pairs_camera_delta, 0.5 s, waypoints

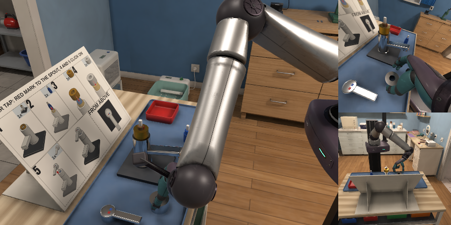R -22 198 710, -40 69 61, 28 -54 79, 58, tips 15 10 124, 23 84 126, 6 84 125, -10 40 66, -21 39 59. Base. Camera 614, 0 -83 -56

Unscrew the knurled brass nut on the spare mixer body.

position x=+0 y=-57 z=-39 rotation rx=-0.1 ry=+0.0 rz=+0.0 grip=-1 thumb thumb_x=+0 thumb_y=+0 thumb_z=+0 index index_x=+0 index_y=+0 index_z=+0 middle middle_x=+0 middle_y=+1 middle_z=+0 ring ring_x=+0 ring_y=+0 ring_z=-1 little little_x=+0 little_y=+0 little_z=-1 | base forward=+0 left=+0 turn_left=+0.0
